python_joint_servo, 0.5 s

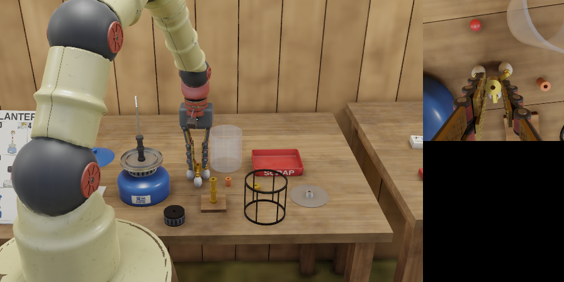R joints 15 36 29 77 0 37 -13, 655 -170 72, 0 0 -100, -4 -100 0, 21. Torso joints 247. Base. Camera -600 -268 825, 88 4 -48, 4 -100 -1
arm.servo_j([0.268, 0.634, 0.507, 1.337, 0.002, 0.653, -0.229])
arm.gripper.move(0.021)
torso.move(0.247)
base.move(0.000, 0.000, 0.000)

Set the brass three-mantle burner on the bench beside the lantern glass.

arm.servo_j([0.267, 0.639, 0.510, 1.335, 0.002, 0.645, -0.228])
arm.gripper.move(0.039)
